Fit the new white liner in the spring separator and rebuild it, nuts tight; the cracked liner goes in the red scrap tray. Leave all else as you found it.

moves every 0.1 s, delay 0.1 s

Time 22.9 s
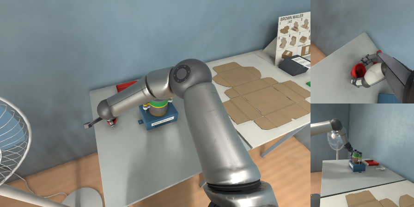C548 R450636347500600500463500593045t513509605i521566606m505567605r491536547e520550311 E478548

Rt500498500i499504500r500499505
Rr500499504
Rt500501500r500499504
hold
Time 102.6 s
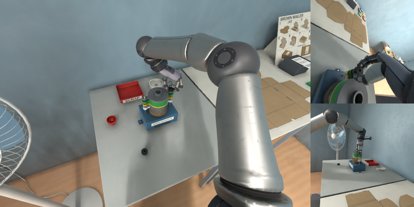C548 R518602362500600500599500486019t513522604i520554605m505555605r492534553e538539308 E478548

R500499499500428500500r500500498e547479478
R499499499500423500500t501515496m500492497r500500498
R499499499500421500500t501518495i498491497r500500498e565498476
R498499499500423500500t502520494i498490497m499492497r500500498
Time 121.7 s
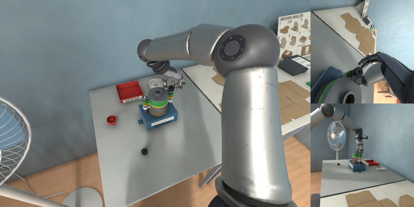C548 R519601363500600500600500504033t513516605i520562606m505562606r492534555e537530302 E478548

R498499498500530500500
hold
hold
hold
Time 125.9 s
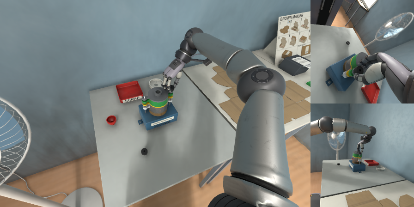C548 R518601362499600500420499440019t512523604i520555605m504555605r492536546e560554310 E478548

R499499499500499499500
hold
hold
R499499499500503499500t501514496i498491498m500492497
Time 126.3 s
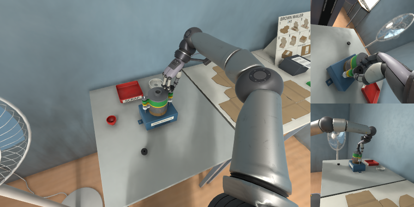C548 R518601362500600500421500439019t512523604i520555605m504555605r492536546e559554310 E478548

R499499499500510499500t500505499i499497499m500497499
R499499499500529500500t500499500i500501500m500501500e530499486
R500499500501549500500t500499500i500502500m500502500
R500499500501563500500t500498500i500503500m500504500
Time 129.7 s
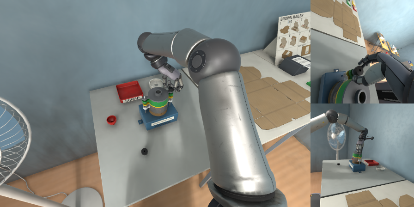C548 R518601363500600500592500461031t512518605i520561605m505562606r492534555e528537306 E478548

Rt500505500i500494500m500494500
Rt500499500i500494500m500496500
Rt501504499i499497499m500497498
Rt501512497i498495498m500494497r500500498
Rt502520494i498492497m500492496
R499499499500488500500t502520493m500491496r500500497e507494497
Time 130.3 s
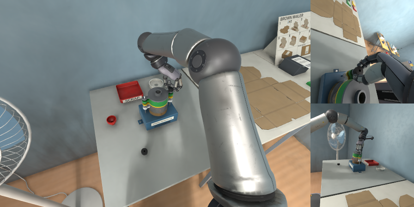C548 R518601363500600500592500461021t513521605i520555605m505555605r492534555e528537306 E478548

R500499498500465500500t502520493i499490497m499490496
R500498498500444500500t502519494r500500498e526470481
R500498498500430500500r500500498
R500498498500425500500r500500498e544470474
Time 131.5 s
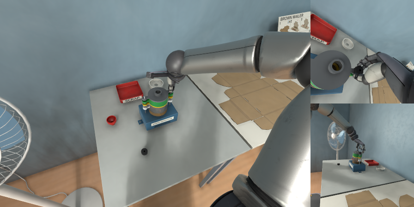C548 R518601362500600499508501600019t514523604i521555605m504555605r492535548e567528290 E478548

R500499499500450500500
R500499499500450500500
R500499499501450500500
R500499500501450500500
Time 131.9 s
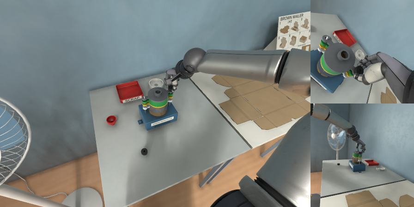C548 R518601362501600499453501588019t512524604i520555605m504555605r491536547e579539289 E478548

R500499500501449500500
R500499500500448500500
R500499499500446501500
R500499499500441501500
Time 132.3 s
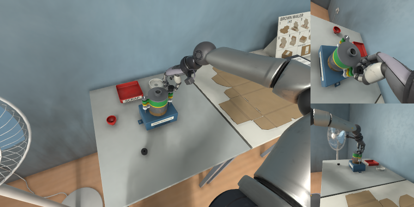C548 R518601362501600499414501550019t512523604i520555605m504555605r491536547e582549294 E478548

R500499499500434501500
R499499500500428501500
R499499499500425501500
R498499499500436501500
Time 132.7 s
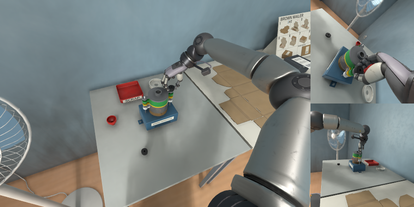C548 R518601362501600499401501484019t512524604i521555605m504556605r491536547e572552303 E478548

R498499498500458501500
hold
hold
hold
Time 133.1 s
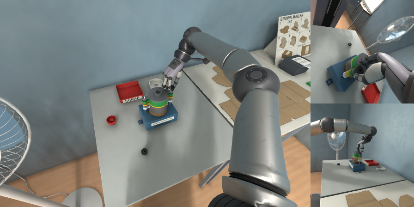C548 R518601362500600500425499434019t512523604i520554605m504555605r491536547e558555311 E478548

hold
R499499499500503499500t501515496i498492498m500493498
R499499499500510499500t500505499i499497499m500498499e512502495
R499499499501529499500t500499500i500501500m500501500
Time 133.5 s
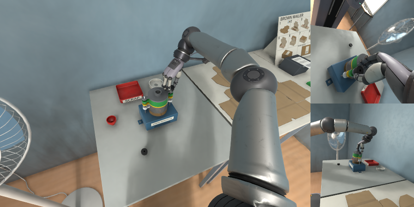C548 R518601362500600499425499434019t512523604i520554605m504555605r491536547e557555311 E478548

R500499499501549500500t500498500i500502500m500502500
R500499499501564500500t500498500i500504500m500504500
R500499499500570501500t500496500i500504500m500504500
R499498499500566501500t501496500i500506500m500505500r500499504
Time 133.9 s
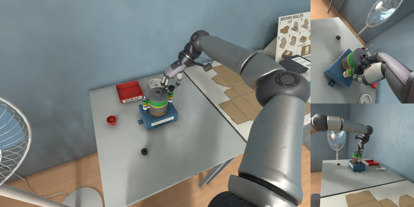C548 R518601362502600500402502480025t512520605i520558605m504559605r491536547e569553305 E478548

R498498499501559502500i500504500m501503500r501498505
R497498499501553502500r501498507e523491475
R498499499501550502500
R498499499500549501500r500500503e506481483
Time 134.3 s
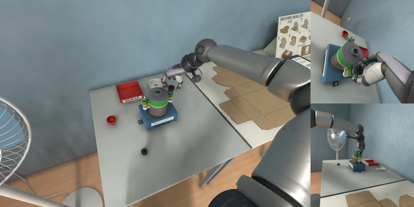C548 R518601362501600500414501550033t513517605i520562605m505562605r492533554e582550293 E478548

R499499499500548501500r500500502
R499498499500548501500
R499498499501549501500e477457491
R499498499501549500500
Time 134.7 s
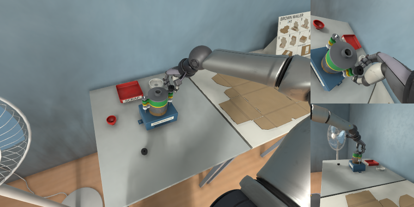C548 R518601362501600499445501584033t513517605i520562605m505562605r492533555e581543290 E478548

R499499500501549500500
R500499500501549500500e457466502
R500499500501551501500
R500499500501557501500
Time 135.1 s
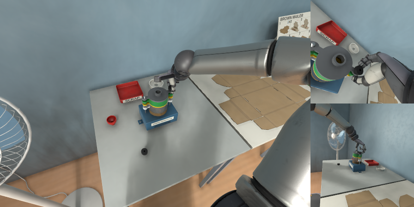C548 R518601362501600499496501600033t513517605i520562605m505562605r492533555e570529289 E478548

R499499500501565500500e439483514
R498499500501570500500
R498499499501573500500
R498499499501573500500e442512523
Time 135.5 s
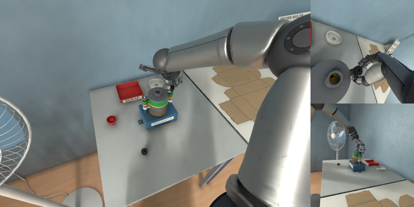C548 R519601363500600500570500571033t513517605i520562605m505562605r492533555e547523294 E478548

R498499499500573500500
R498500498500573500500
R498500498500573500500e463536527
R498499498500573499500
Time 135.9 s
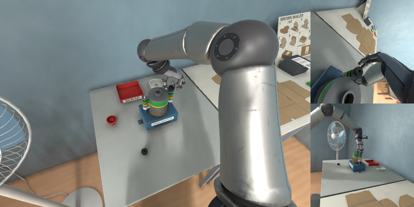C548 R519601363500600500600500507033t513517605i520562605m505562605r492533555e535528300 E478548

R498499498500569500500e472540523
R499499498500550500500
R498498499500528500500
hold
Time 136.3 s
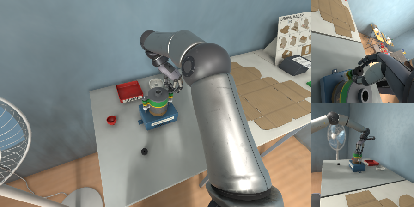C548 R518601362500600500581500441033t513517605i520562605m505562605r492533555e525540307 E478548

hold
hold
hold
Rt500505500i500494500m500495500
hold
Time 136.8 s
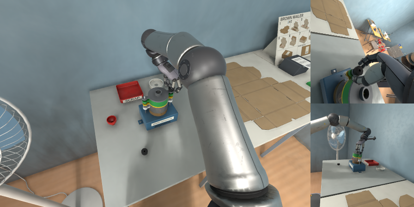C548 R518601362500600500578500437033t513517605i520562605m505562605r492533555e524542308 E478548

Rt500505500i500494500m500495500
Rt500505500i499494500m500495500
Rt500499500i500494500m500495500
Rt500502499i500498499m500499499
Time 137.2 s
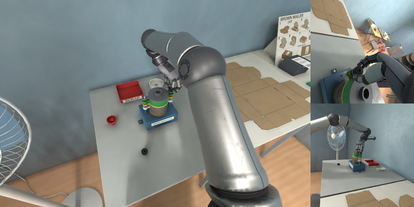C548 R518601362500600500578500437022t513521605i520556606m505556606r492533555e524542308 E478548

Rt501510497i499496498m500497498r500501499
Rt502518495i498493498m500494497r500500497
Rt502521493i498490497m500491496
Rt501520494r500500498
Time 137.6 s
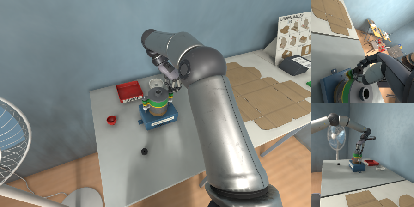C548 R518601362500600500578500437020t513522604i520555605m505556605r492534554e524542308 E478548

R500499498501488500500r500500498
R500498499501466500500m499491497r500500498
R500498499501445500500r500500498
R500498499500432499500e516457472
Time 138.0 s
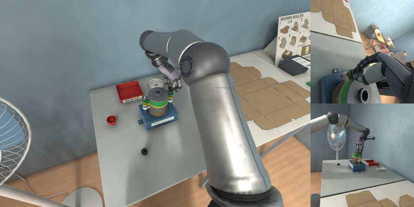C548 R518601362500600500588500453020t513523604i520555605m505555605r492534551e524539307 E478548

R500498498500427499500r500500498
R500498498500426499500e535463470
R500498498500426500500
R500498498500426500500r500501498e551477474
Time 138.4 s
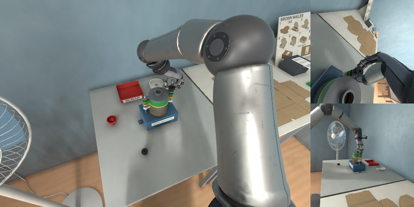C548 R519600363500600500595500531020t513522604i520554605m505555605r492534549e531525298 E478548

R500498498500426500500
R500498498500427499500e564496481
R500498498500432499500
R500498498501439500500r499501499
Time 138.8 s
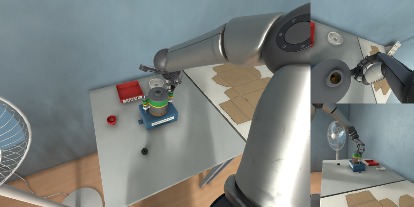C548 R518600363500600500543500590020t514522604i520555605m505555605r492535547e548519290 E478548

R500499498501446500500e558523494
R500499499501449500500
R500499499500451500500
R500498499500452500500t499518494i499489497r500501500
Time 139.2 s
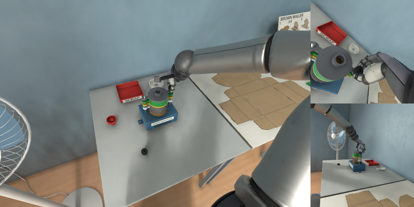C548 R518600362501600500482500598019t513523604i520555605m505556605r491536547e566525287 E478548

R500498500500452500500
R501499500500452500500
R501499500500451500500
R501499500500451500500
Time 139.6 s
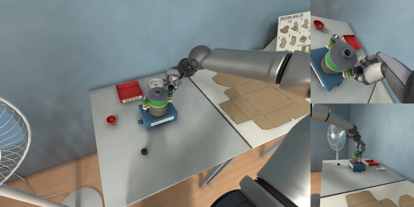C548 R518600362501600500430501571019t512523604i521554605m505556605r491537547e581543291 E478548

R501499499500449500500
R500499499501445500500
R500499499500440501500
R500499499500433500500
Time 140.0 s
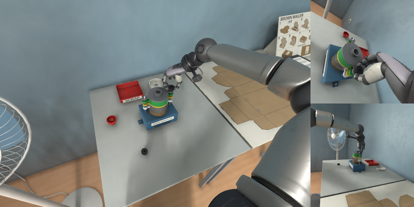C548 R518600362501600500404501528019t512523604i521555605m505556605r491537547e581549295 E478548

R500498500500429500500
R499496499500426500500
R499495499500437501500
R498496498500459501500t503518495m500489496
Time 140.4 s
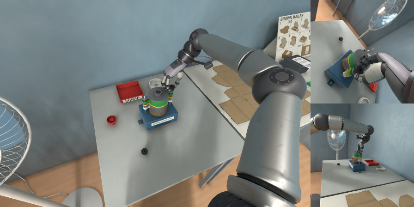C548 R518600362501600501411501454019t511524604i521555606m505556605r491537547e567552306 E478548

hold
hold
R500499499500498499500t504519494m500490496
hold
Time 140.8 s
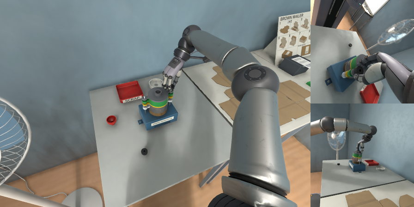C548 R518599362499600501426500432019t511523604i521554605m505555605r491537547e557554311 E478548

hold
R499499499
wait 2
Re503505500
hold
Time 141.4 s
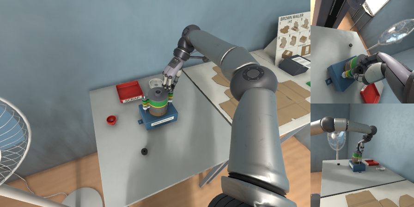C548 R518599362500600500426500432019t512523604i521554605m505555605r491537547e556554311 E478548

Re505511501
R500499499e505513502
Rt504519494
hold
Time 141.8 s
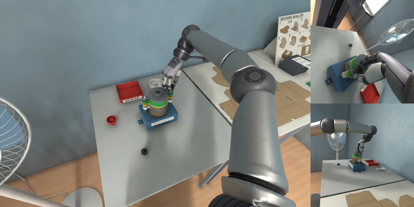C548 R518599362500600500427500432019t512523604i521554605m505555605r491537547e558556311 E478548

hold
hold
hold
R500493499500507500500t503520493
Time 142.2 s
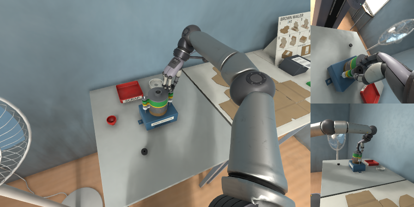C548 R518599362500600500427500432019t513523605i521554605m505555605r491537547e558558312 E478548

R500488499500515500500
R500486499500528500500
R500487499500539500500t503520493i498489496
R500489498500547501500
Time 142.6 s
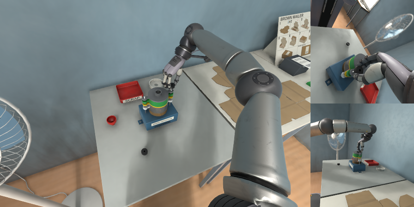C548 R518597362501600500418501443019t513523604i521554605m505555605r491537547e562557310 E478548

R499490498501551501500
R499490498501552501500e541500473
R498490498500552501500
R498490499500552501500
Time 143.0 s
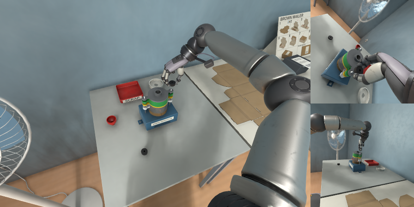C548 R518594362501600501400501493019t513523604i521554605m505555605r491537547e575555302 E478548

R499491499500552501500
R502492499500553502500
R507497498501552502500
R522511497501546502500
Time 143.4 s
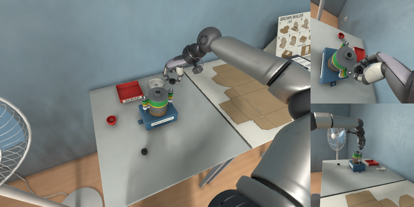C548 R518591362501600500413501549019t513523604i521554605m505555605r491537547e584554294 E478548

R537526495501537501500
R550539495500526501500
R556546494500518500500
R558549494500513500500
